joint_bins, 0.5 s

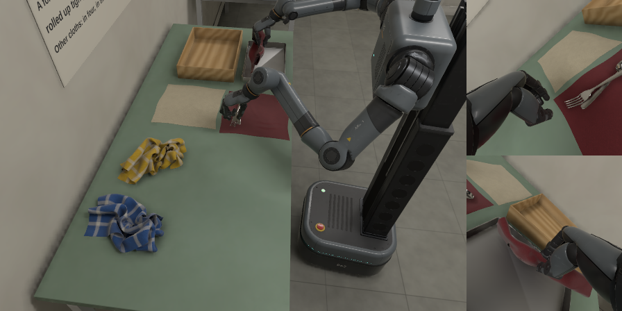R joints 15 75 -25 104 64 -48 16, 590 -397 109, 0 0 -100, 98 21 0, 1, tips 16 33 124, 24 50 125, 6 50 125, -13 49 121. L joints 23 26 -34 107 8 -84 48, 593 128 97, 1 0 -100, -100 -7 -1, 18, tips 17 -29 124, 25 -64 125, 6 -64 125, -13 -40 66. Torso joints 666. Base. Camera 361 1114 963, 16 -66 -73, -97 -24 1

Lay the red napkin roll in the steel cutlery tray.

116 128 123 138 109 138 149 0 128 128 128 128 128 128 128 128 128 128 128 128 128 128 128 128 128 128 128 48 128 128 128 128 128 128 128 128 128 128 128 128 128 128 128 128
